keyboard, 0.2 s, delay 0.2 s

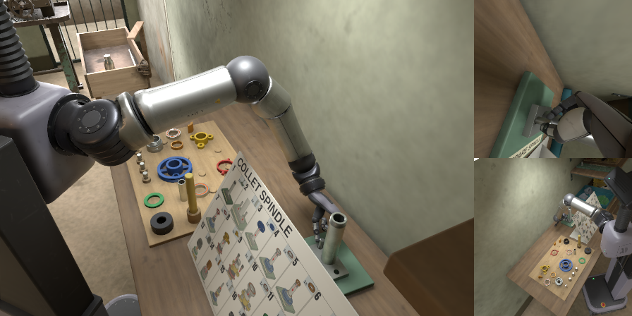R 202 677 526, -27 74 -62, 91 -2 -42, 1, tips 13 30 104, 13 51 105, 6 36 58, -9 35 52. Base. Camera 730, -1 62 78, 100 1 0

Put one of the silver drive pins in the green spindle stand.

> x1
